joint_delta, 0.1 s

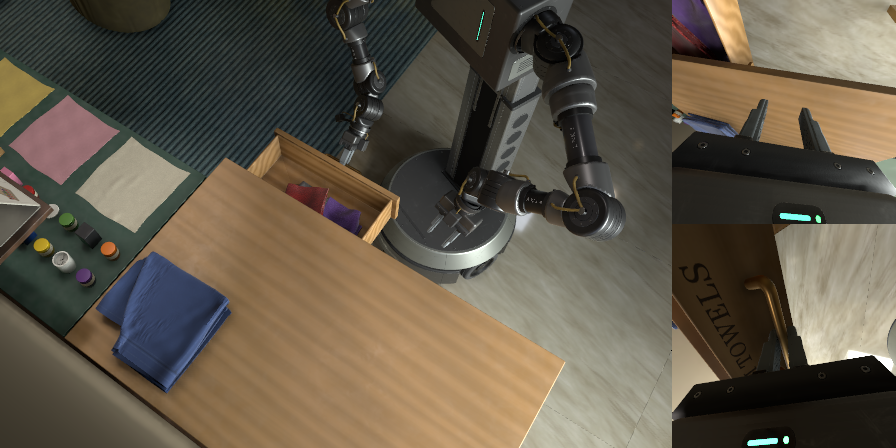R joints 25 25 -106 76 36 -33 -31, 411 -116 695, 68 30 -67, -62 -27 -74, 12. L joints 74 66 -120 133 -28 -55 -40, 392 341 945, 49 -4 -87, -18 97 -15, 44. Torso joints 879. Base. Camera 986 853 2482, -22 -40 -89, -85 53 -3

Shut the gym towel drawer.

R515477521464460508523489 L502499500497498504502500 B500500500
